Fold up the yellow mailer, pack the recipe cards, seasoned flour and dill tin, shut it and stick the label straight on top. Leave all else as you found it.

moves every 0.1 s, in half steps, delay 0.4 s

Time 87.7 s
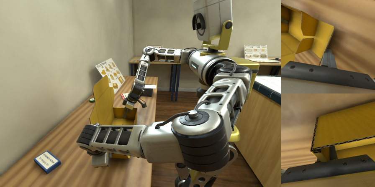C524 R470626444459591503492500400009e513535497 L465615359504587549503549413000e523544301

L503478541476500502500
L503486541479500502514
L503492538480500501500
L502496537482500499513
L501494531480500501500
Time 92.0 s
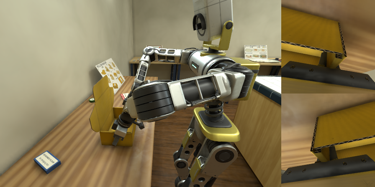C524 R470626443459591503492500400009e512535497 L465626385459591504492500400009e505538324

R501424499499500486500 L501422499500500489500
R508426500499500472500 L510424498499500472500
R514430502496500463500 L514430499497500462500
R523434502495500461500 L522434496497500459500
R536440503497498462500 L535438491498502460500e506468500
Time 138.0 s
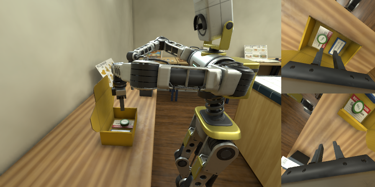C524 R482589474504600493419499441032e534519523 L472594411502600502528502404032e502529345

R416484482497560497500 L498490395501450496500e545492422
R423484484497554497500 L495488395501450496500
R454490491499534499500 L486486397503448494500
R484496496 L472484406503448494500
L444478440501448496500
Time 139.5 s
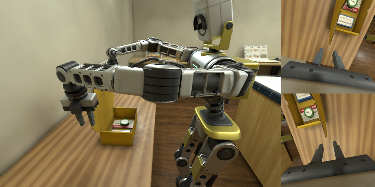C524 R454583467501599486400502508032e519520504 L446583364504599514600497492032e510527326

R499500475 L501500523
R495500449499500499500 L502500542500498497500
R495500444 L502500551e486494530
R497500453 L502500545500500500500e493488523
R499500472 L503498530e498492511
R501500487500500500468 L502500513500500500468
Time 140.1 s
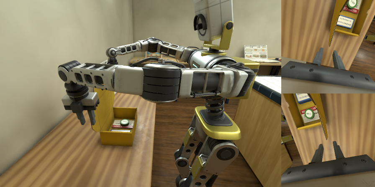C524 R454583464501599486400503508032e518520503 L446583367503599514600498492032e509527326

hold
R499500499
hold
R501500501500502500500 L501500499500498500500
R508500500500516500500 L507500498500486500500
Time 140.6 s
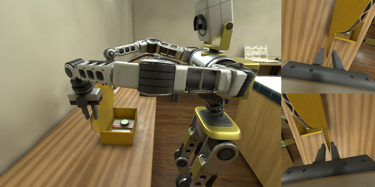C524 R453583455502599486400503508004e516521496 L447583375504599514600497493011e507525331

R514500499501532499500 L514500499500470500500
R521500495501548499500e513474515 L520500502499452499500
R524498492501560499500 L526500505499440499500
R525498488503566500500 L527500509497434500500
R525498485503568500500 L527500512499432499500
R523498481501570499500 L525500514499430499500
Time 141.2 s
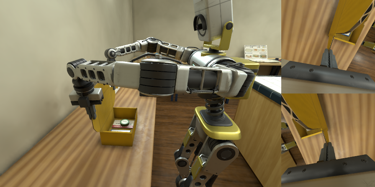C524 R454583455500599486402503520002e517519498 L448583375502599514600497504002e508525329

R520500478503570497500 L522500517499430499500
R516500477503568497500 L519500520499430499500
R514500475501568499500 L515500522499432499500
R510500474501566499500 L514500523499434499500e495478520
R507500474503564497500e493490469 L511500524499434499500
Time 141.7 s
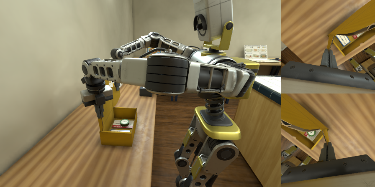C524 R461582451492599490430502572002e520511500 L455582378494599511580498560002e512521324

R503500476501560499500e492496471 L507500522499438499500
R503502479503554500500 L505500521497446500500
R511504485500540506500 L512504514500460506500
R519510491502526513500e509486502 L520510505502474513500
R531520496502514521500e511492518 L531520499502486521500
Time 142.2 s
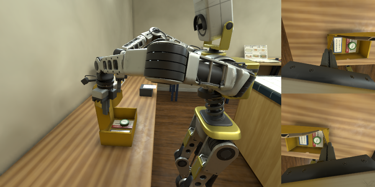C524 R464582444489599498485501599002e520505493 L460582384490599504531499595002e512516327

R538528500503506527500e511494526 L538528494501494525500
R541536502503500527500e508498521 L541536491501500528500
R540542504502498524500e501510517 L538542491501502525500
R538548505504496520500e494522516 L534546490500504521500
R533546506504494517500e488532513 L528546490498504517500
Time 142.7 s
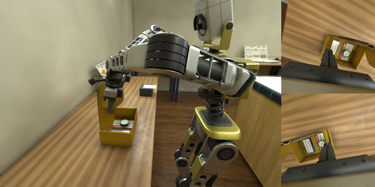C524 R469584440474597503516501599002e522501492 L465584388474597501500499600002e514512326

R520534505502496507500e491526510 L517532494498502509500
L507518495499500499500
hold
hold
L500510497498498493522
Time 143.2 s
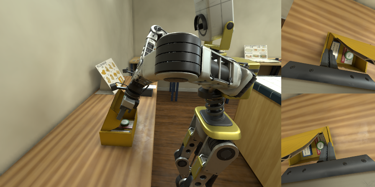C524 R477592440451587504511501599002e522503494 L473592386451587504505498600002e516513321

hold
hold
hold
L507486501
L520462499
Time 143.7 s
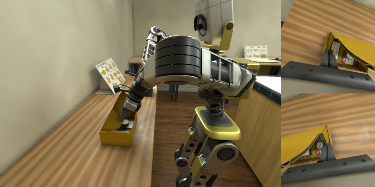C524 R478593440449586504510501599002e521504495 L474593386450586504505498600016e516514321

L520458493497514503540
L505474486492538509540
L492490479486554515540e534522448
L486494477485560516529e539538443
L486496477484560515500e541538446
